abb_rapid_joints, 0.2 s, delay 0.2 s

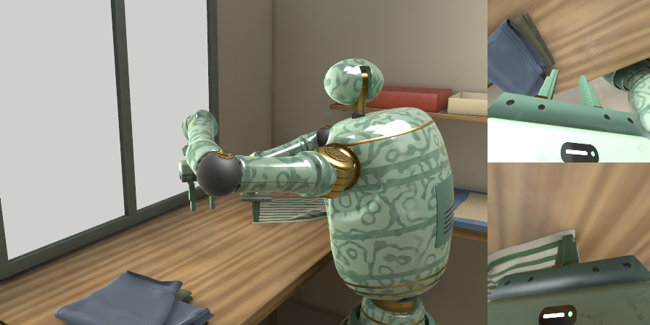R joints 94 33 -97 87 107 -91 -39, 566 -175 14, 1 0 -100, 85 53 0, 0. L joints 129 71 -99 122 146 -121 51, 430 324 237, -1 0 -100, -66 -75 1, 41. Torso joints 196. Base. Camera -359 1364 685, 52 -82 -25, -85 -53 -1
T_ROB_R: MoveAbsJ [94.0,33.3,-97.4,87.5,107.5,-90.8,-38.9], vmax, fine, tool0;
T_ROB_R: g_MoveTo 0.0;
T_ROB_L: MoveAbsJ [129.3,71.4,-99.0,122.2,145.9,-121.2,51.4], vmax, fine, tool0;
T_ROB_L: g_MoveTo 40.8;
Set_torso [195.7];
Set_base [0.0,0.0,0.0];

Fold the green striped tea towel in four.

T_ROB_R: MoveAbsJ [94.4,24.9,-98.9,85.1,107.6,-90.4,-36.4], vmax, fine, tool0;
T_ROB_R: g_MoveTo 0.2;
T_ROB_L: MoveAbsJ [129.4,71.3,-98.9,122.1,146.1,-121.4,51.4], vmax, fine, tool0;
Set_torso [194.7];
